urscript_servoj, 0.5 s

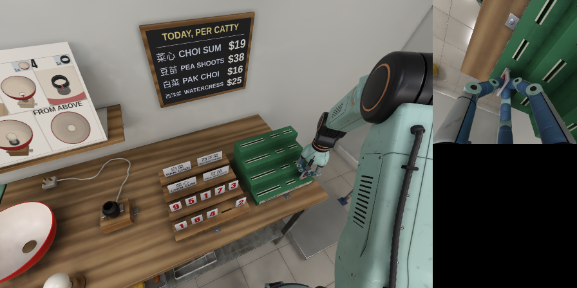R joints 29 36 102 4 37 -44, 418 -248 873, -3 0 -100, 98 19 -3, 3, tips 0 -12 147, 7 6 147, -6 6 147. Torso joints 285. Base. Head -10 48. Camera 49 196 1535, 66 -12 -74, -18 -98 0
servoj([0.5088, 0.6279, 1.7833, 0.0773, 0.6460, -0.7596])
rq_move(249)
set_thumb([0.000, -0.012, 0.147])
set_index([0.007, 0.006, 0.147])
set_middle([-0.006, 0.006, 0.147])
set_torso([0.285])
set_base([0.000, 0.000, 0.0000])
set_head([-0.1809, 0.8400])

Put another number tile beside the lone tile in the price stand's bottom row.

servoj([0.5106, 0.5648, 1.7819, 0.0716, 0.7104, -0.7540])
rq_move(213)
set_thumb([0.000, -0.021, 0.146])
set_index([0.016, 0.010, 0.146])
set_middle([-0.017, 0.010, 0.147])
set_head([-0.1809, 0.8424])
